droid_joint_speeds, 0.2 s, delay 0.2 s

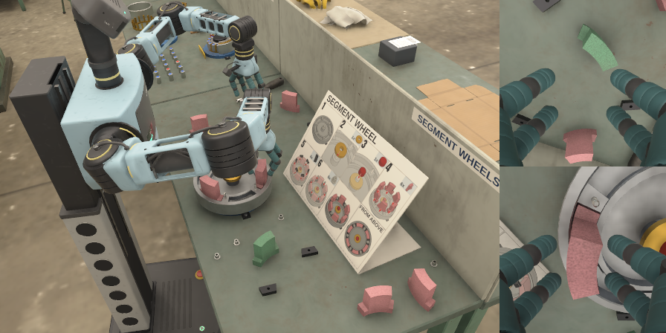R joints 108 22 -110 106 -77 73 95, 409 -31 110, -1 1 -100, -96 28 1, 40, tips 19 -28 130, 19 28 131, -19 28 130, -19 -28 131. L joints 105 71 -97 120 99 -94 -1, 404 274 173, -1 0 -100, -64 77 0, 44, tips 18 30 131, 19 -30 131, -19 -30 131, -19 30 131. Torso joints 673. Base. Camera 332 -962 919, 4 76 -65, 99 -11 -7

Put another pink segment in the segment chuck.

[0.21, 0.40, 0.07, -0.20, 0.20, 0.33, -0.12, 0.61, 0.000, 0.000, 0.000, 0.000, 0.000, 0.000, 0.000, -0.002, 0.006, 0.000, 0.000, 0.000, -0.04, -0.19, -0.14, -0.63, -0.04, 0.12, 0.91, 0.61, 0.000, 0.000, 0.000, 0.000, 0.000, 0.000, 0.000, 0.000, 0.000, 0.000, 0.000, 0.000, -0.001, 0.000, 0.000, 0.00]
